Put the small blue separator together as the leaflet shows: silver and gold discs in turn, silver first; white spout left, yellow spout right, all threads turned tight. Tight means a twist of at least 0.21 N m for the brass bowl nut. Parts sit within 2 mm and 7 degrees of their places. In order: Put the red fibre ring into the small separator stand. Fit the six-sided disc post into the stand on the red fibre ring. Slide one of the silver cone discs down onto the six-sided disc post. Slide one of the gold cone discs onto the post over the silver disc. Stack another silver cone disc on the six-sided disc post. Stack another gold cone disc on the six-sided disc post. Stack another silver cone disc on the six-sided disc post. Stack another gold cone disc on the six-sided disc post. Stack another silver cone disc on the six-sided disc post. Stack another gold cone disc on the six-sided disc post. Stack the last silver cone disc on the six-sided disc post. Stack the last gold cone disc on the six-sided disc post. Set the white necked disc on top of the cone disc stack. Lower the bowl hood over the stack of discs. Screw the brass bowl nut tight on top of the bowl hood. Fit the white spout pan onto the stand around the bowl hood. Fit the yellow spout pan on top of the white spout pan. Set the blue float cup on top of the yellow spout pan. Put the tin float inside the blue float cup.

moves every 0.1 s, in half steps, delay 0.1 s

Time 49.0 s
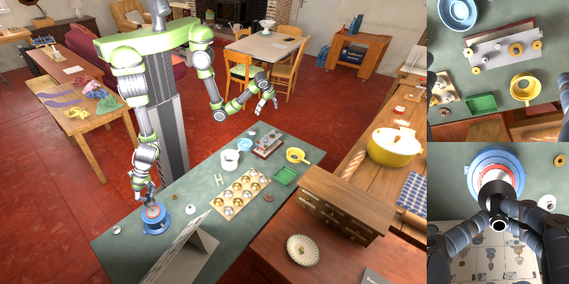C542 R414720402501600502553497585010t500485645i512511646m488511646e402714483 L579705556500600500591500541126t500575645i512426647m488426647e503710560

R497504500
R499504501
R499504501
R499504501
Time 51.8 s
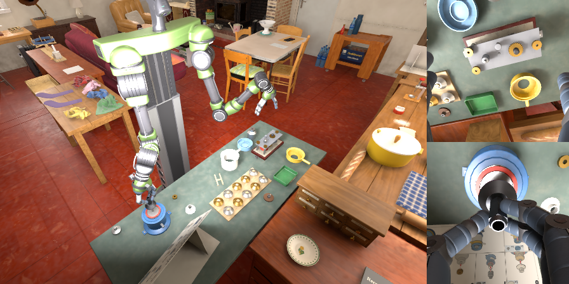C542 R414726402501600502553497585010t500484645i512511646m488511646e401714487 L579705556500600500591500541126t500575645i512426647m488426647e503710560

R499504501t500503499
Rt500504499m500496499
Rt500503500m500497499
R500502500
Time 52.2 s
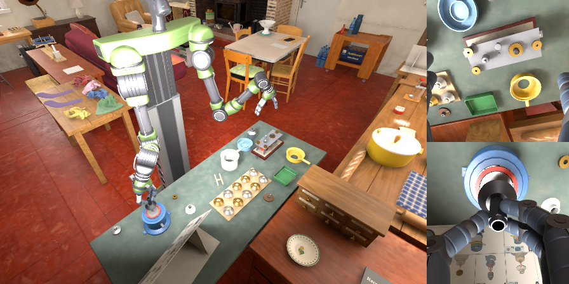C542 R414727402501600502553497585010t500484645i512511646m488511646e400714487 L579705556500600500591500541126t500575645i512426647m488426647e503710560

Rt500503499
hold
hold
R499502501t500504498m500496498
Rt500505498i500497499m500495498
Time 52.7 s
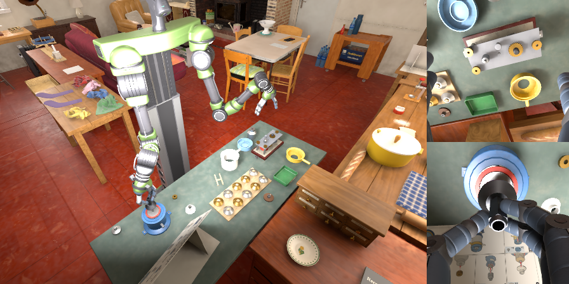C542 R414727402501600502553497585010t500484645i512511646m488511646e400714487 L579705556500600500591500541126t500575645i512426647m488426647e503710560

hold
Rt500504499m500496498
R500500500t500503500i500498500m500497499
R500502500
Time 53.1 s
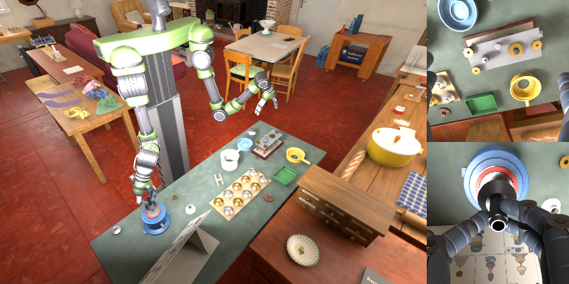C542 R414727402501600502553497585010t500484645i512511646m488510646e400714488 L579705556500600500591500541126t500575645i512426647m488426647e503710560

R500504500t500503499
Rt500504498
Rt500505498i500496499m500495498
R499502501
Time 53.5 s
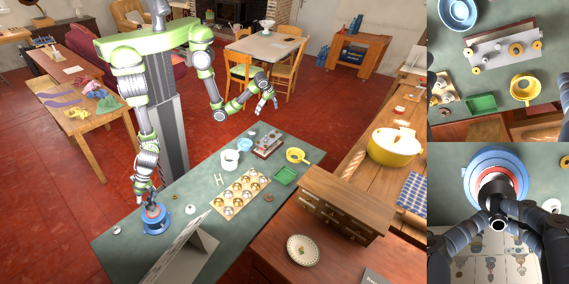C542 R414728402501600502553497585010t500484645i512511647m488511646e400714488 L579705556500600500591500541126t500575645i512426647m488426647e503710560

hold
hold
R500500500i500497499
R500502500t500503499m500496499
Rt500504499
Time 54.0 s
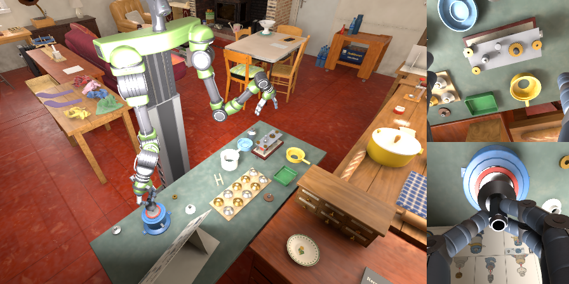C542 R414728402501600502553497585009t500484645i512511647m488510646e400714488 L579705556500600500591500541126t500575645i512426647m488426647e503710560

hold
R500502500t500505499i500496499m500495498
hold
Ri500496498
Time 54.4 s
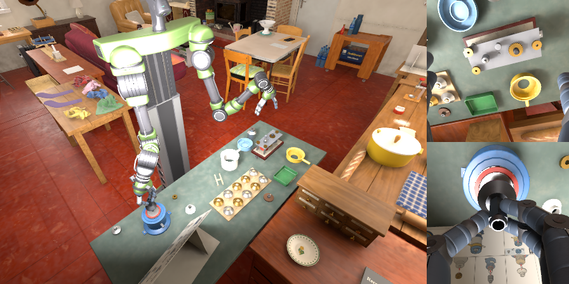C542 R414729402501600502553497585010t500484645i512511647m488510646e400714488 L579705556500600500591500541126t500575645i512426647m488426647e503710560

R499502501t500505498
hold
hold
R500502500i500497499m500496498
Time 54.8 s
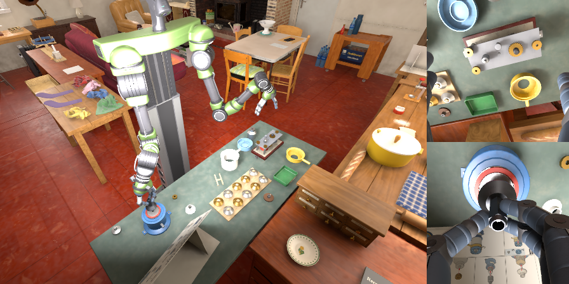C542 R414729402501600502553497585009t500484645i512511647m488510646e400714489 L579705556500600500591500541126t500575645i512426647m488426647e503710560

Rt500504499
R501502501
R501502501t500505499i500496499
Rt500506498
R500502500
hold
R500502500
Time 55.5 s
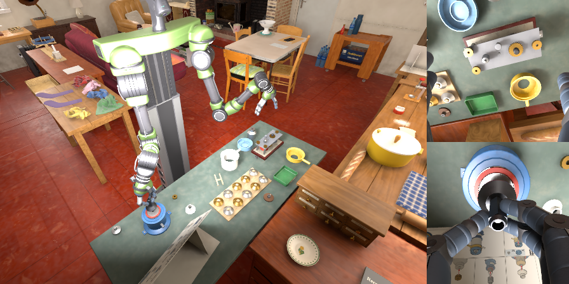C542 R414730402501600502553498585009t500484645i512511647m488510646e400714489 L579705556500600500591500541126t500575645i512426647m488426647e503710560

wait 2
R500502500
hold
R501502501
R501502501
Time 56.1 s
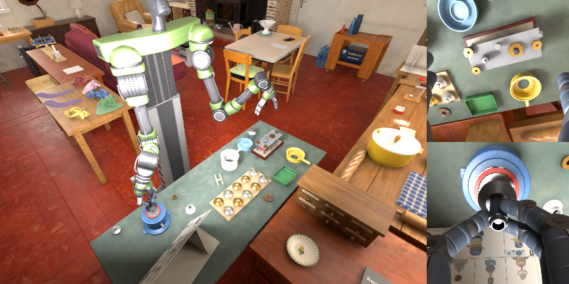C542 R414730402501600502553497585009t500484645i512511647m488510646e400714489 L579705556500600500591500541126t500575645i512426647m488426647e503710560

hold
hold
R500502500
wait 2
R501502501
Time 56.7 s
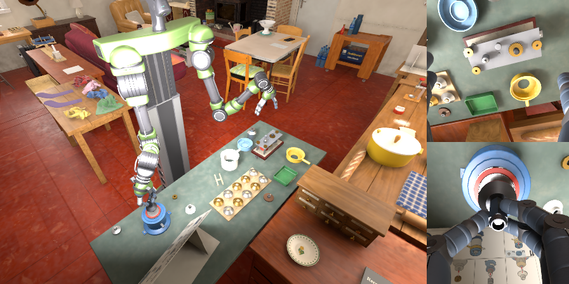C542 R414730402501600502553497585009t500484645i512511647m488510646e400714489 L579705556500600500591500541126t500575645i512426647m488426647e503710560

hold
hold
R500502500
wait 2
R500502503
hold
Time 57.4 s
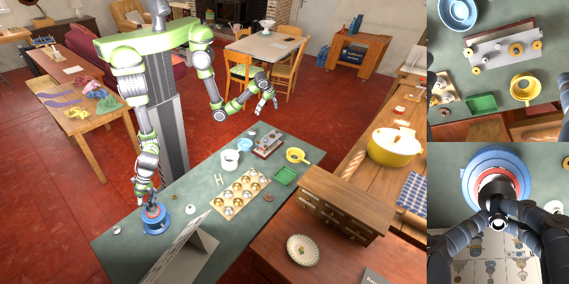C542 R414731402501600502553497585009t500484645i512511647m488510646e400714489 L579705556500600500591500541126t500575645i512426647m488426647e503710560

hold
R500502500
hold
hold
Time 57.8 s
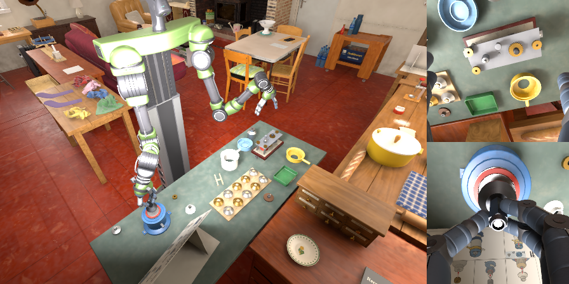C542 R414731402501600502553497585009t500484645i512511647m488510646e400714490 L579705556500600500591500541126t500575645i512426647m488426647e503710560

hold
R501502501
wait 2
R500502503
hold
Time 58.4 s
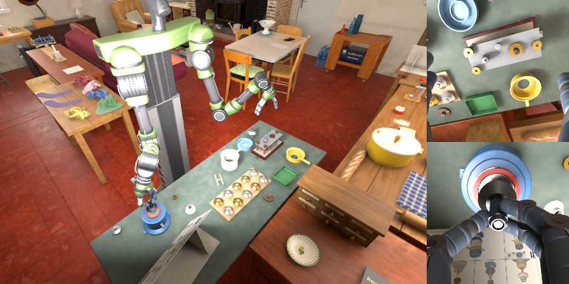C542 R414732402501600502553498585009t500484645i512511647m488510646e400714490 L579705556500600500591500541126t500575645i512426647m488426647e503710560

hold
R500502500
hold
hold
Ri500495498m500497499
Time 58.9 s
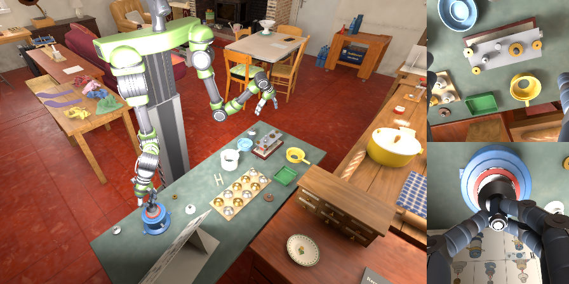C542 R414732402501600502553497585009t500484645i512511647m488510646e400714490 L579705556500600500591500541126t500575645i512426647m488426647e503710560

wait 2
R501516501
R501530501
R500536503
R501532501
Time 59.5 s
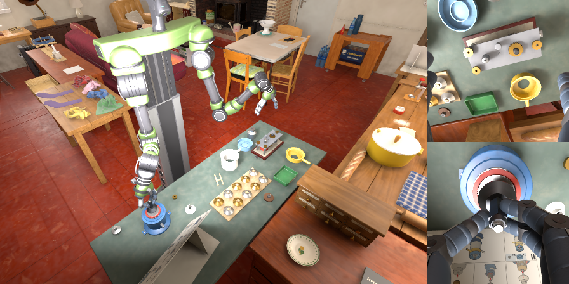C542 R414734402501600502553498585009t500484645i512511647m488510646e399714491 L579705556500600500591500541126t500575645i512426647m488426647e503710560

R500524500500500500500
R500518500
hold
R501506501
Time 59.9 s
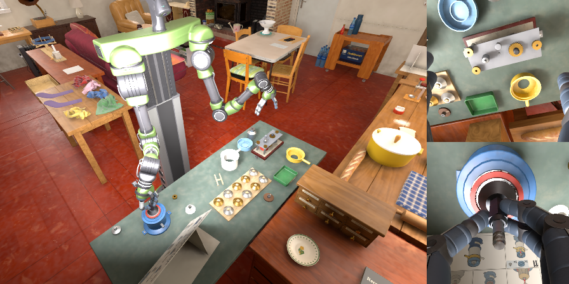C542 R414739402501600502553497585009t500484645i512511647m488510646e399714493 L579705556500600500591500541126t500575645i512426647m488426647e503710560

hold
hold
R499500501
hold
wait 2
